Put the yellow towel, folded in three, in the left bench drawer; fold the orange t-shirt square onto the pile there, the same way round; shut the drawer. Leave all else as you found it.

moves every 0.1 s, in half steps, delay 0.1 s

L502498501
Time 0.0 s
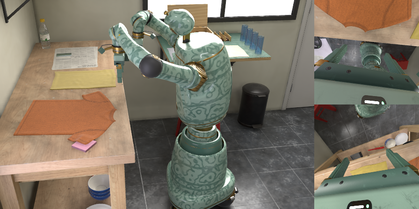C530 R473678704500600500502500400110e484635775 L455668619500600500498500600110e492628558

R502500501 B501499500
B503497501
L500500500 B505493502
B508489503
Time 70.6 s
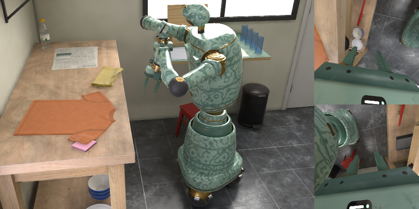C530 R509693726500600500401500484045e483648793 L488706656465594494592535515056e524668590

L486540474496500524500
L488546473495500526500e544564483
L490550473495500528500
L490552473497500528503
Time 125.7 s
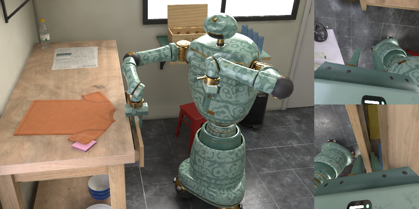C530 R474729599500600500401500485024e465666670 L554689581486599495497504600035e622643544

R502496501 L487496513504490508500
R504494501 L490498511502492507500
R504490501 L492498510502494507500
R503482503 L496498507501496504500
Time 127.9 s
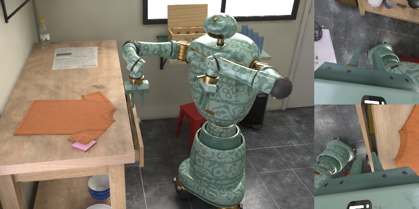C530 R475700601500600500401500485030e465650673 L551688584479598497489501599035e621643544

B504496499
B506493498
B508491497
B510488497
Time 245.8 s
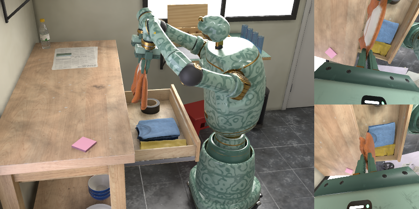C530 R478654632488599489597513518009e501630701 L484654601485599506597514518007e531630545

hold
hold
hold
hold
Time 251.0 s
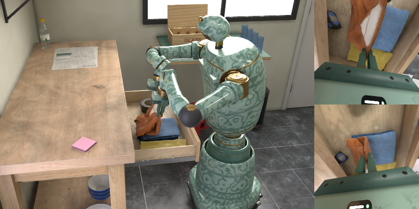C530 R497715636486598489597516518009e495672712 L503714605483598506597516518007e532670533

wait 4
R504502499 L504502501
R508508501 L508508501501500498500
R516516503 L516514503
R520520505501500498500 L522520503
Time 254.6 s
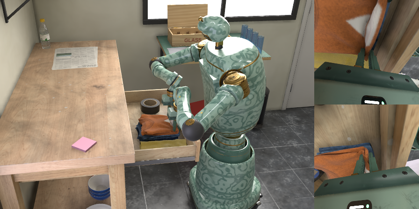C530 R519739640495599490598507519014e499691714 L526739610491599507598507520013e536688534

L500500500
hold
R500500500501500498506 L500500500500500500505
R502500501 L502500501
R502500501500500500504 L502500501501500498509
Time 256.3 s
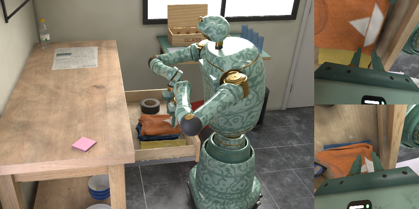C530 R520731640495599490598507519030e498687713 L526730610492599507598507520030e533681534

R492462499 L492460499499500502500
R489460496499500502500 L488460498499500504500
R486460497499500502500 L486462497
R486466497 L485464499499500502500
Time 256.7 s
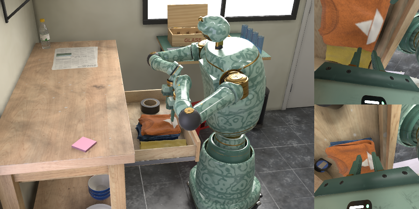C530 R518723640493599490598509519030e496681712 L524723609490599507598509519030e532674534

R490474499499500502500 L490474499499500502500
R494482500499500502500 L494482500
L496490499
R500496500
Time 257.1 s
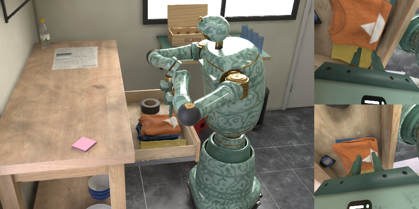C530 R515717640492599489598510519030e495677712 L522717609488599506598510519030e531669534

hold
hold
B496500500
B486500500
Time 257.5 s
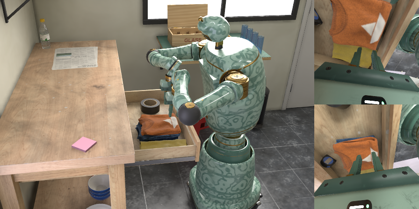C530 R515717640492599489598510519030e495677712 L521717609488599506598510519030e531668534

L504498501 B471500500
B457499500
B447499500
B442499500
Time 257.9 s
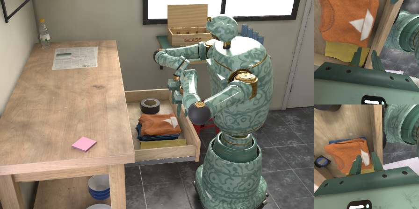C530 R529717642492599489598510519030e506677713 L535717611488599506598510519030e542668535

B441499500
B444499500
B451500500
B464500500
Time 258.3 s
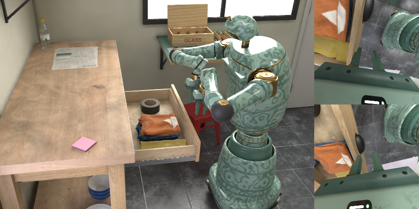C530 R552717646492599489598510519030e529677717 L558716615488599506598511519030e565668539

B479500500
hold
hold
hold
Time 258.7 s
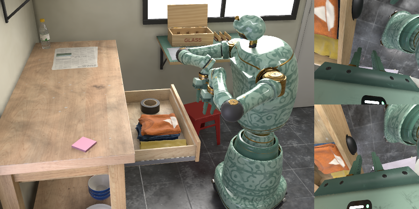C530 R560717647492599489598510519030e539677719 L566717616488599506598510519030e575668541

hold
R500498506500500500503 L497502501499500502496
R495496513499502502507 L492506504498502506493
R490494522 L485512506497502509500
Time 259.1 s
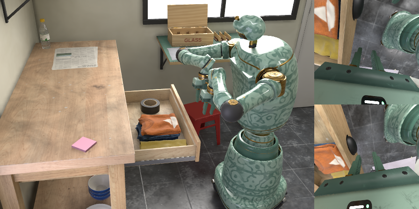C530 R559717647492599489598510519037e539677719 L565717616487599506597511519023e575669541

R486490533499504502503 L480516508495502515496
R483490543501506503500 L478520509494504517500
R479488550501506504503 L475520511493504519496
R477486555501506504500 L475520511495502520500
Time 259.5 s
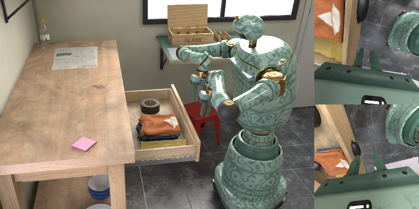C530 R556715655490599490598512516043e540675726 L561721618477597503596522516015e573671544

R475484561501506504504 L475520511495502521496
R473484565501508504500 L480520508493500521500
R472484564500508506503 L482520509493500521500
R472484564500508506500 L484520509493500521500
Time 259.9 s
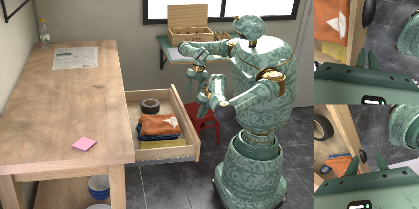C530 R550712667486598490598515511050e543673740 L556725620464593499592536515011e570675548

R474484563501508504503 L482520509493498521496
R476484557501508504500 L484520509492498523500
R478486552501506504504 L484520509492498523495
R480488546501504504500 L487518506494498523500e492526523
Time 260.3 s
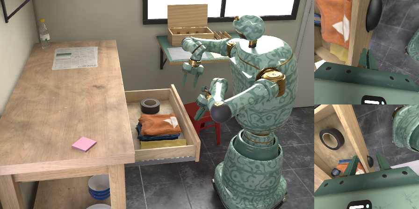C530 R545709680481598490598519506057e550670754 L552730622450586494585550513000e567678553

R484490539499504502503 L487518502495500521500
R488492528499504502500 L487518500495500521500
R494496517 L488518498496500524500
R497498508 L490516499496500524500
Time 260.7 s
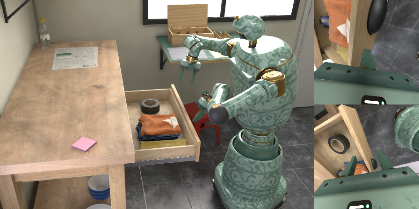C530 R541707687480597490598521503060e556669762 L549733622437577490576564512000e566683557

L490516499497500522500
L492512499498500518500
L496508499497500514500
hold
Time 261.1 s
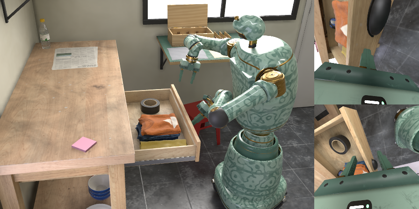C530 R541707688480597490598521503060e557669763 L547737622427567488566574511000e567688560

hold
hold
L496500499499500502500
L490502499501500504500
L484502497500500506500
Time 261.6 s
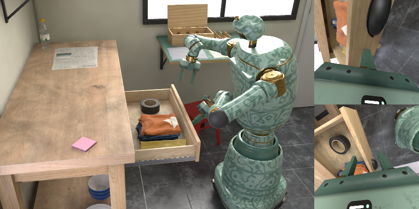C530 R541707688480597490598521503060e557669763 L546737622425565488564576510000e567689560

L480500495499502508500
L476500496499502510500
L470502494499500510500
L468502493497498509500
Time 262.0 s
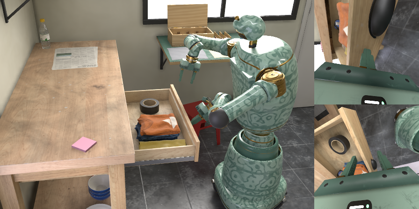C530 R541707688479597490598521503060e557669763 L543737621422561488560579509000e567689559

L470502494497498509500
L468502493499500508500
L467502493499500508500e493482502
L465500492499500508500
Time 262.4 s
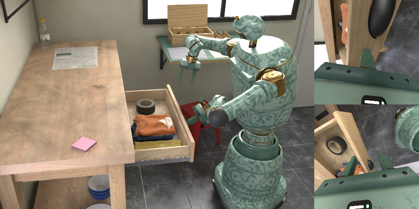C530 R541707688480597490598521503060e557669763 L537738620418555487555583509000e567687559

L462500493497500508500
L462500493497498509500
L460500493499498510500
L462500493499500508500
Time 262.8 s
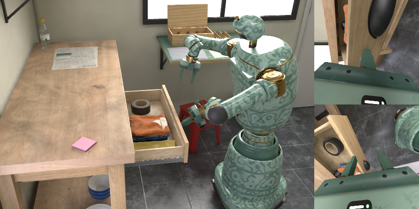C530 R541707688479597490598521503060e557669763 L529738619414550487549587507000e565684560

L460500493499500508500e492482506
L460500493499500508500
L460500493499500508500
L460500493497498508500
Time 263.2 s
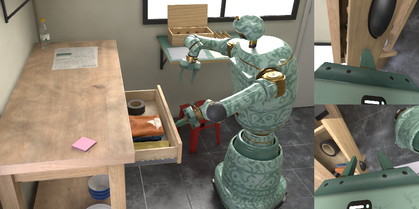C530 R541707688479597490598521503060e557669763 L521738618411544487544590507000e564682561

L458500492497498508500
L458500492499500508500e495490509
L458500492499500510500e492486510
L458500492499500510500
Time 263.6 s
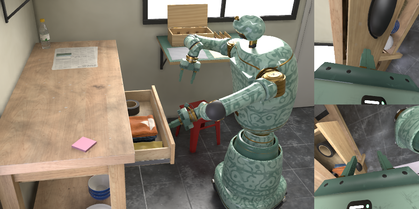C530 R541707688479597490598521503060e557669763 L513738617409539486539592506000e563680562

L456500491499500508500
L456500491500500506500
L458500494497498508500
L458500494497498508500
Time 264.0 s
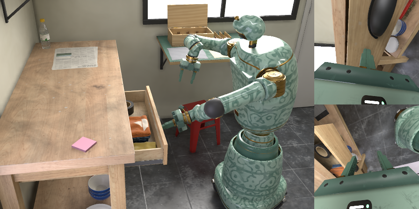C530 R541707688479597490598521503060e557669763 L504739615407533486533594505000e562679564

L458500494500500506500
L460500493500500506500e502512501
L460500493500500506500
L460502493498500506500
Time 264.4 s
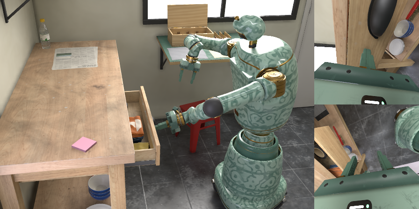C530 R541707688479597490598521503060e557669763 L495739614405528485528596505000e562680566

L458500494498500506500
L458500494500500506500
L458500494500500506500
L460500495500500506500e502518511
